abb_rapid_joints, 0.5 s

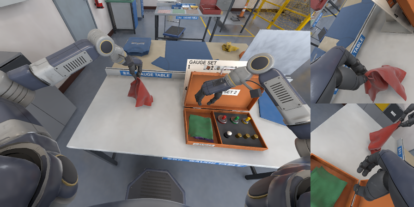R joints 57 75 -69 88 105 -90 -56, 459 -207 188, 0 0 -100, 4 100 0, 26, tips 15 26 124, 24 67 125, 6 67 125, -10 40 66, -21 39 60. L joints 46 94 -80 88 89 -63 8, 564 144 236, 1 1 -100, -81 59 0, 0, tips 12 -42 124, 20 -52 126, 6 -47 124, -10 -43 56, -22 -42 51. Torso joints 552. Base. Head 5 52. Camera 109 6 606, 61 5 -79, 9 -100 0
T_ROB_R: MoveAbsJ [56.6,74.9,-68.6,88.5,105.4,-90.1,-56.0], vmax, fine, tool0;
T_ROB_R: g_MoveTo 26.1;
T_ROB_R: Set_thumb [15.2,26.2,124.2];
T_ROB_R: Set_index [23.8,67.2,125.3];
T_ROB_R: Set_middle [6.4,67.4,125.3];
T_ROB_R: Set_ring [-10.0,40.3,65.9];
T_ROB_R: Set_little [-21.1,39.5,59.6];
T_ROB_L: MoveAbsJ [45.9,94.3,-79.8,88.5,88.6,-63.3,7.8], vmax, fine, tool0;
T_ROB_L: g_MoveTo 0.0;
T_ROB_L: Set_thumb [12.4,-42.0,123.9];
T_ROB_L: Set_index [19.9,-52.0,126.0];
T_ROB_L: Set_middle [5.9,-47.1,124.0];
T_ROB_L: Set_ring [-10.4,-42.7,55.9];
T_ROB_L: Set_little [-21.8,-41.7,50.6];
Set_torso [552.4];
Set_base [0.0,0.0,0.0];
Set_head [5.0,52.0];

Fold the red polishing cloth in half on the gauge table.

T_ROB_R: MoveAbsJ [56.6,75.2,-68.5,88.4,105.5,-90.2,-55.9], vmax, fine, tool0;
T_ROB_R: g_MoveTo 26.2;
T_ROB_R: Set_thumb [15.3,26.0,124.2];
T_ROB_R: Set_index [23.4,67.7,125.3];
T_ROB_R: Set_middle [6.4,67.3,125.4];
T_ROB_R: Set_ring [-10.0,40.5,65.7];
T_ROB_R: Set_little [-21.5,39.5,59.0];
T_ROB_L: MoveAbsJ [50.6,98.7,-73.1,94.2,95.7,-69.1,6.5], vmax, fine, tool0;
T_ROB_L: Set_thumb [17.8,-67.2,112.3];
T_ROB_L: Set_index [19.5,-35.8,119.3];
T_ROB_L: Set_middle [4.8,-37.1,118.3];
T_ROB_L: Set_ring [-10.6,-43.0,55.7];
T_ROB_L: Set_little [-21.4,-41.6,50.5];
Set_torso [550.1];
Set_base [-0.1,0.1,0.0];
